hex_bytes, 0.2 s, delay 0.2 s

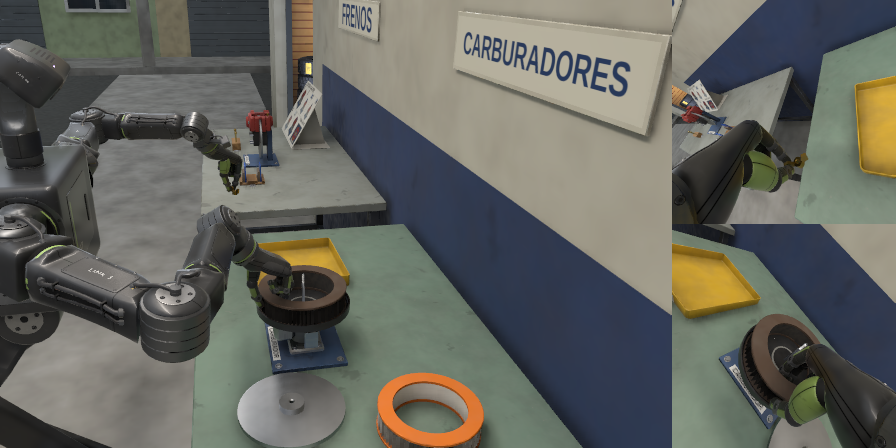R -129 609 1019, 0 100 0, 84 0 55, 22, tips 15 26 124, 24 63 125, 6 63 125, -10 40 65, -21 39 58. L -303 558 1580, 0 100 0, -62 0 -78, 0, tips 15 -40 124, 16 -54 125, 7 -45 63, -10 -42 56, -22 -42 51. Base. Camera 747, 1 39 92, 100 -1 0

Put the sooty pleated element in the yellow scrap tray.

7FD8077CF800800800F0480680E7F97FF7F28018008008008017FF7EF8008077F2800800800800800800FF7800800800800800800800800800800800800800800800800800800
